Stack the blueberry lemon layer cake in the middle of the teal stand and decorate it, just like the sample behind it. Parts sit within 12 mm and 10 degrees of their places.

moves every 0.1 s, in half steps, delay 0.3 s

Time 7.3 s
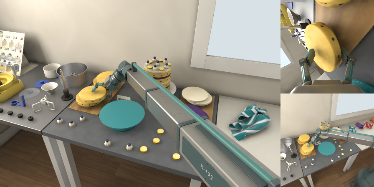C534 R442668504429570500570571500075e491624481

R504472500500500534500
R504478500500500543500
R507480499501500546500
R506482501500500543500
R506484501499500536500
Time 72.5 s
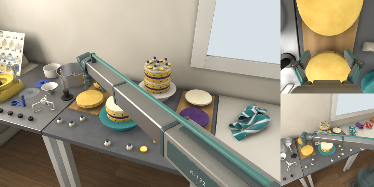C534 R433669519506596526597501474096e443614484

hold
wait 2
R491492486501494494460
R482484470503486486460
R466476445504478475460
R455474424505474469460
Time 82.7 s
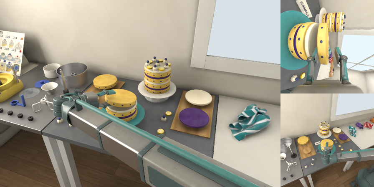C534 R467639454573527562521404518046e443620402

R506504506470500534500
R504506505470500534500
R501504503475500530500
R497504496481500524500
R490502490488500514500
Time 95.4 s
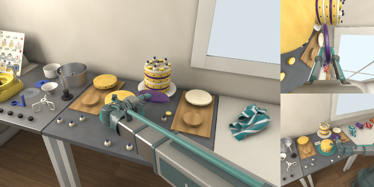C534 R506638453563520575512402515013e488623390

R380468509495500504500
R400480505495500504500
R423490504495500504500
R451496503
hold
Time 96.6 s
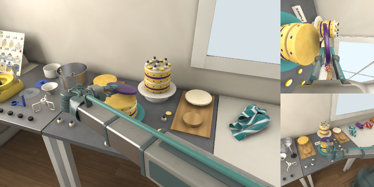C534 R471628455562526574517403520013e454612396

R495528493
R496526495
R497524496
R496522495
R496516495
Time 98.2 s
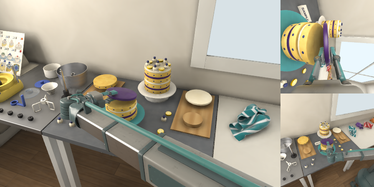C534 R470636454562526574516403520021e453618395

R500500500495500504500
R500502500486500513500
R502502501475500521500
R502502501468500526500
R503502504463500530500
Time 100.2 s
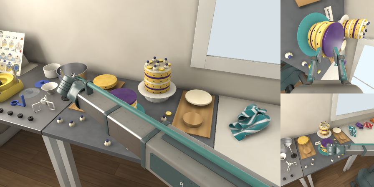C534 R464637447547567557543426551035e455599397

hold
hold
hold
hold
R492506523500498500519
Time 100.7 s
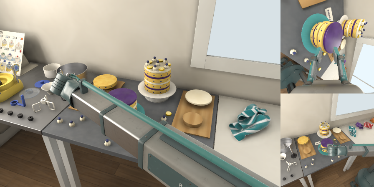C534 R461633443547567557543426551035e452596394

R484514548501498498500
R469526583504498497500
R461536606505496496500
R456544621506496497500
R455548628507494495500
R454548629510494494500
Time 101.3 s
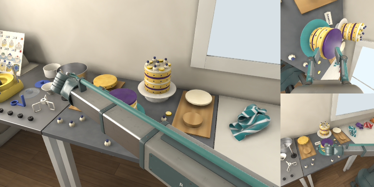C534 R458636451547566558542425551052e450598399

R455546630510492494500
R457546631513490493500
R455544630513490493500
R457546631514490491500
R457544631514490491500
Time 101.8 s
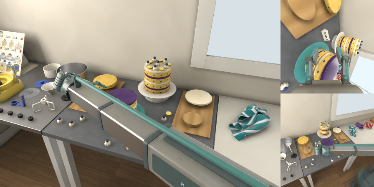C534 R448645478548560564537420548054e440608422

R457546631514490491500
R458548630514490491500
R459552628514490491500
R461554620512490490500
R466552598509492491500
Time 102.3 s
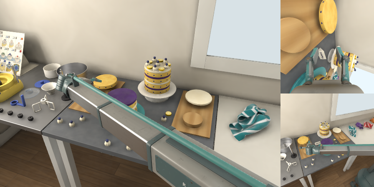C534 R440655505546551572528414542054e431621444

R475544573
R486530543504496497500
hold
hold
hold
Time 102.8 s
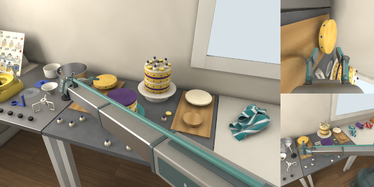C534 R433665527545543578521410538054e423635463

R504508509503500499500
R508516520508502498500
R514520530514502494500
R516518534519500490500
R517514532520500488500
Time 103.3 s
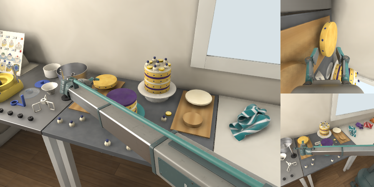C534 R433667529545542579520409537054e423638465

R515510526519500490500
R510506519513500493500
R507502513
R503494506506500497500
R501484503506500497500
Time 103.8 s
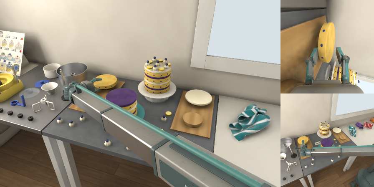C534 R436670535548529583515404525054e424648469

R500478500506500497500
R501478498506500497500
R501484498
hold
hold
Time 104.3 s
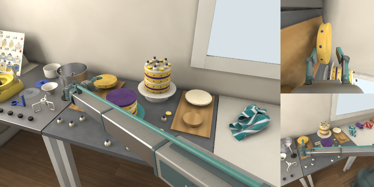C534 R436668536548524584512403521054e424649469

hold
R500498500500500500466
hold
hold
R500500500
hold
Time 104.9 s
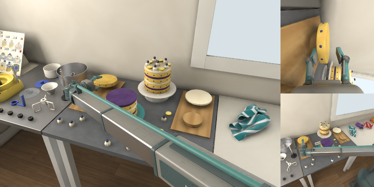C534 R437666536548522585511402519053e424649469

hold
hold
hold
R500486500
R502470496
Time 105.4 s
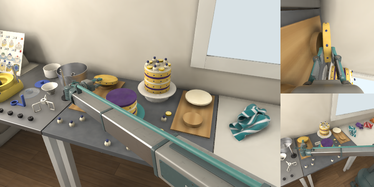C534 R437666536548522585511403519021e424648469

R506456485500500500500
R513450466
R523442440
R534434416500500500500
R540430399
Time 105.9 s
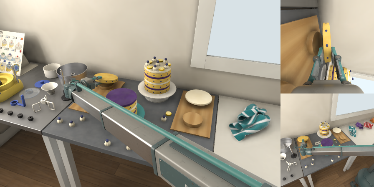C534 R437662535548523585512403520021e425645468

R545430390
R546432388500500500500
R547436387
R548438385
R548440385
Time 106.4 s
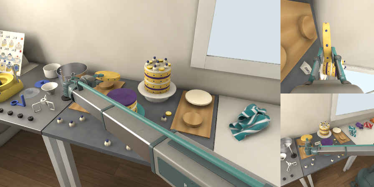C534 R444649517548523584512403520021e432633452

R550442384
R551446382
R551448382
R551452380
R551456380500500500500
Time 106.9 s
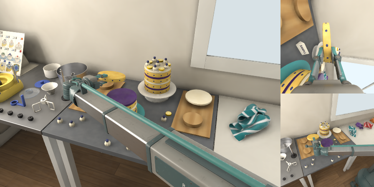C534 R454636493548524585512403521021e442621429

R553462379
R551470380
R545478386499500502500
R536488408
R525496432497502501500
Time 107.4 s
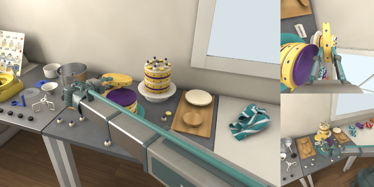C534 R464627468548524584512403521021e454612404

R514500460
hold
hold
hold
hold
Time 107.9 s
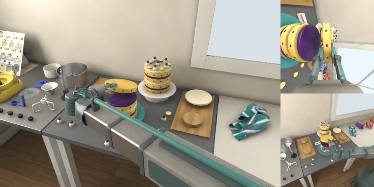C534 R470625451548526584513403522021e462609387

R496512498
R496522495501498498500
R494530494
R496526495
R497522496
R497516496
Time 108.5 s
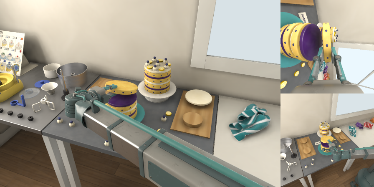C534 R470627451548526584513403523021e461610387

R499510497
hold
hold
R500500500
hold
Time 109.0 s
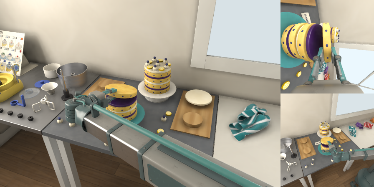C534 R470631450547526584512403522021e461614386

hold
R500500500500500500526
hold
hold
hold
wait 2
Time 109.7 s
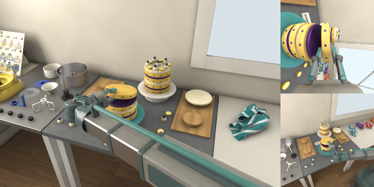C534 R470631450547526584512403522033e461614386

R500500500495500504500
R501502503486500509500
R503504504476500515500
R503506506468500517500
R505506507462502520500
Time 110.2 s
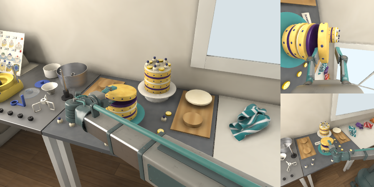C534 R470631450547527584513404523047e461614386

R505506507461502522500
R503506506461500522500
R502506505465500520500
R498504499472500514500
R494504490481500510500
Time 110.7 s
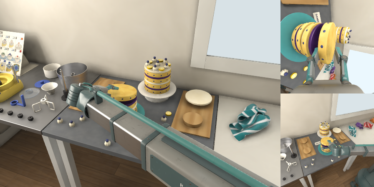C534 R470633451543552574526415545047e464604391

R490504481
R489504478
R489504478
R490506481
R489500478
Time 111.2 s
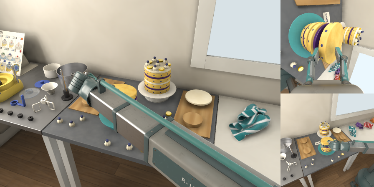C534 R470634450537567565533426558047e466596396

R485488474
R482476470
R482470470
R486476475
hold
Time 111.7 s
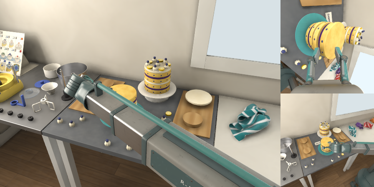C534 R467633445537567565533426558047e464596392

hold
hold
hold
R522506496500500500487
R551514493
R588524492503502499500
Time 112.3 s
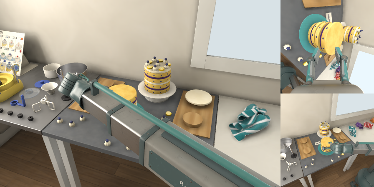C534 R465630441537567565533426558047e462593388

R616528496504504500500
R630532506505506498500
R638532521506508497500
R633534539507512495500
R628538553507512495500
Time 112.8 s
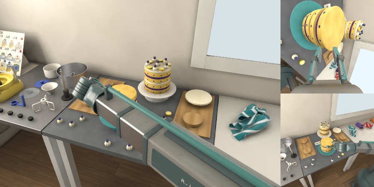C534 R479634440538566565534425557034e473596386

R623544563507514495500
R620546568507514495500
R617550574507514495500
R614550575508514493500
R614552575506514492500
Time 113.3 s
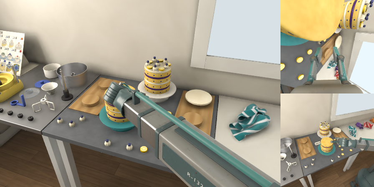C534 R506642450545561565536421550034e494604391

R614552575506516494500
R613550576506514494500
R611552577506514494500
R611550577507514495500
R611552577507514495500
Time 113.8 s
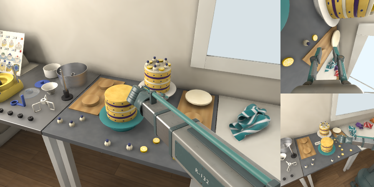C534 R531652465554556562537417542034e509616406

R611550577506514494500
R607548575506514494500
R590540564506512494500
R569530548505508496500
R541518529
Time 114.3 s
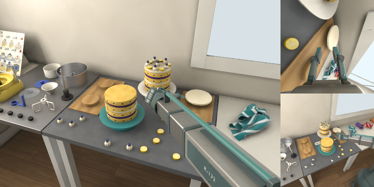C534 R554663481563551559537414535034e524627422

R520508513501502498500
hold
hold
hold
R506510506502502496500
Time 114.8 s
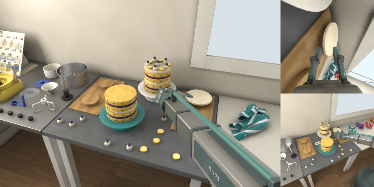C534 R565668489567548557537412531034e533634433

R514518512506502494500
R523524521510500490500
R526524523515500485500
R524518522514500482500
R522512518513500484500
R516506513508500489500
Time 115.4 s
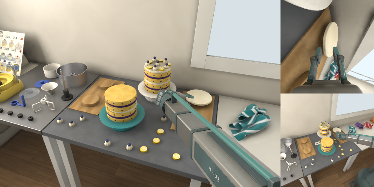C534 R567670491568545558534411529034e534638434

R510500507506500492500
R503490504506500492500
R500480500510500490500
R500474500511500488500
R500472500511500488500
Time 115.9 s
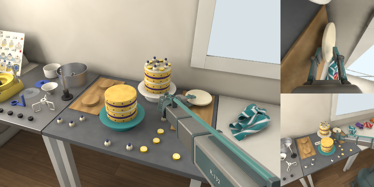C534 R572673494572533561525406521034e536646436

R500480500
hold
hold
hold
hold
